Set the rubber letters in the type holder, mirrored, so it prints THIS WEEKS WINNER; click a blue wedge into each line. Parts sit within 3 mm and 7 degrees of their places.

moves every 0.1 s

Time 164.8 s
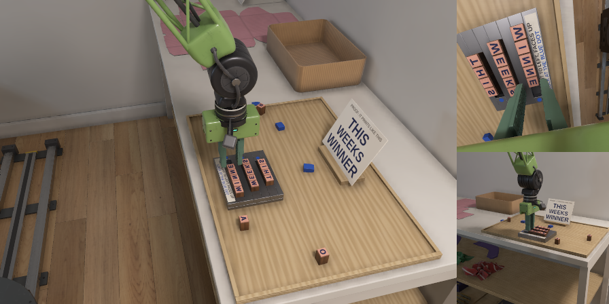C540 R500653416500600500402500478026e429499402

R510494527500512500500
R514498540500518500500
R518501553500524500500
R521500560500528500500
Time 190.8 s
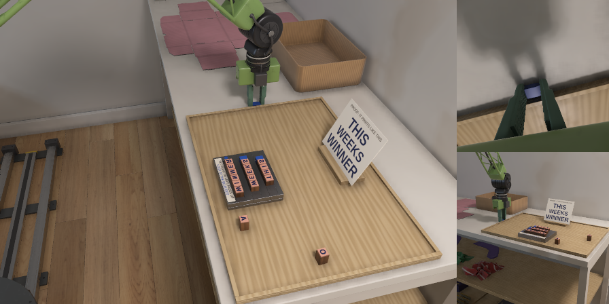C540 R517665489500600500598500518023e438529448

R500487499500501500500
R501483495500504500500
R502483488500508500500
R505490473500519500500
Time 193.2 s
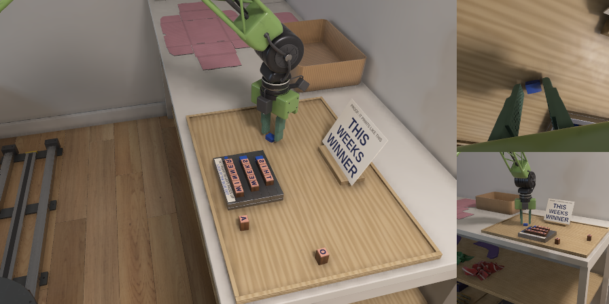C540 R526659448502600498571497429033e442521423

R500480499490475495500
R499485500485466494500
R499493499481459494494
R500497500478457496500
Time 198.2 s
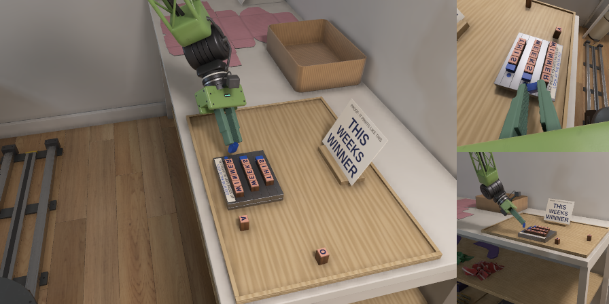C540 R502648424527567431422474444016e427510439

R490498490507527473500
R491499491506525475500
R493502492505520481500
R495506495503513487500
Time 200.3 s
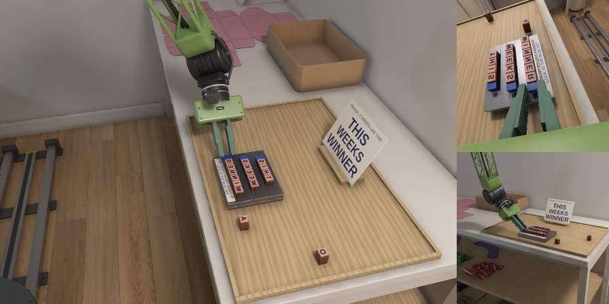C540 R498654419518565426403500476016e431515440

R500503500
R500507499
R500508499
R500510499
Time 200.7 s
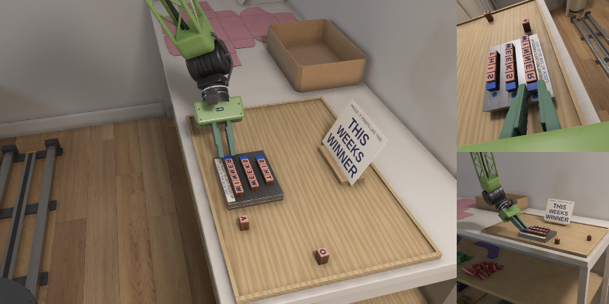C540 R498655419519564425403500476016e431516440

R500511499
hold
hold
hold
R500504499
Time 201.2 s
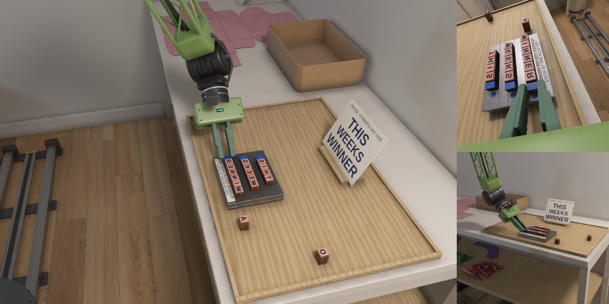C540 R498655419519564425403500476016e432517440

R500499500
R500498500
hold
hold
R500500500500500500500
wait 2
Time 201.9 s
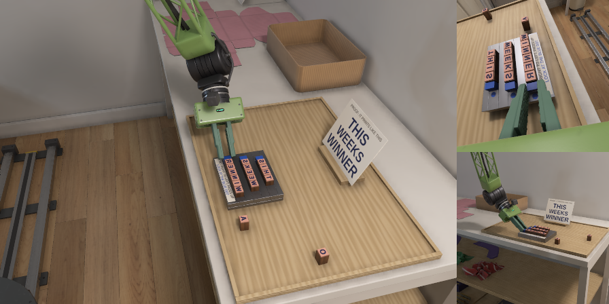C540 R498655419518565426403500476016e431516440

hold
R500500500500500500510
R500500500500500500509
hold
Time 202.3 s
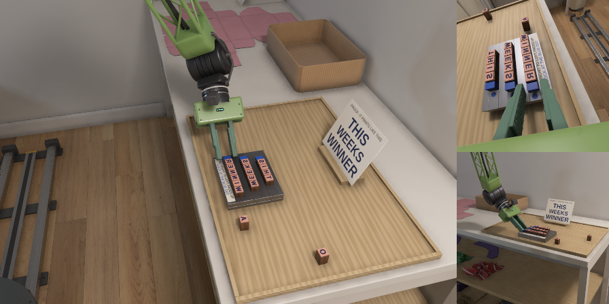C540 R498655419518565426403500476025e431516440

hold
R500498500
R500491500
R500482501
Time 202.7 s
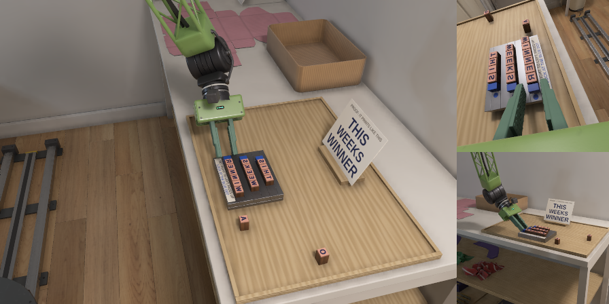C540 R498652419518565426403500476026e431515439

R499472504
R498464510499500500540
R496458517499500499540
R495457523500500500540
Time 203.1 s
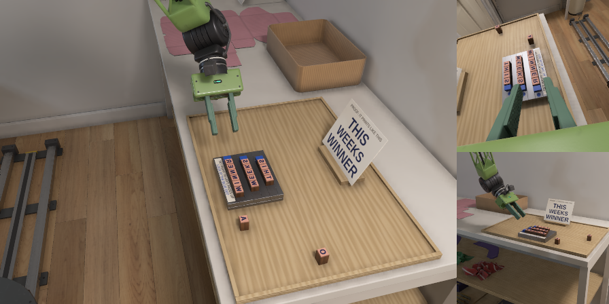C540 R497636425519565426403500476043e423506439

R494459528500500500540
R493466528500500500530
R494475524
R497485514
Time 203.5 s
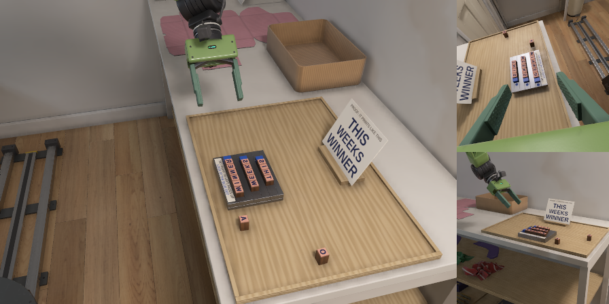C540 R494623435519565426403500476080e414499442

R499494507
hold
hold
hold
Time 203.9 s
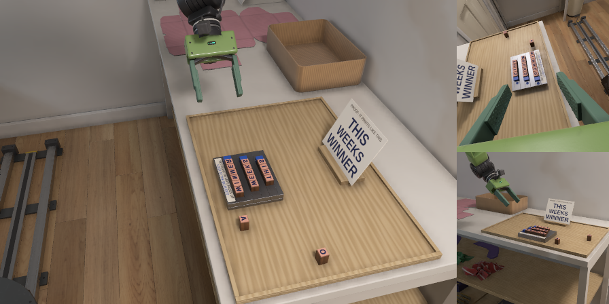C540 R494622436519565426403500476080e413498442

hold
hold
hold
hold
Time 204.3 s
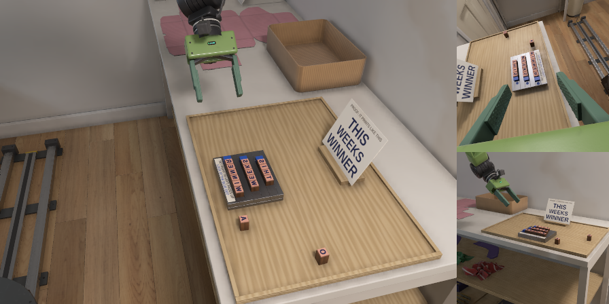C540 R494622436519565426403500476080e413498442

hold
hold
hold
hold
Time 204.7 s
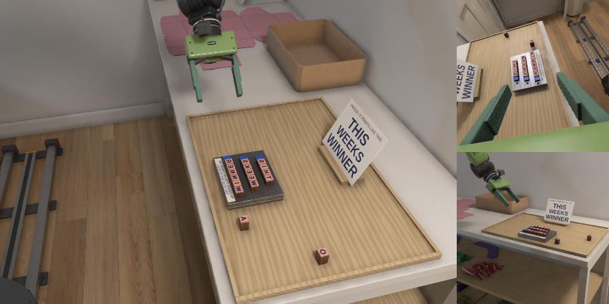C540 R494622436519565426403500476080e413498442

done
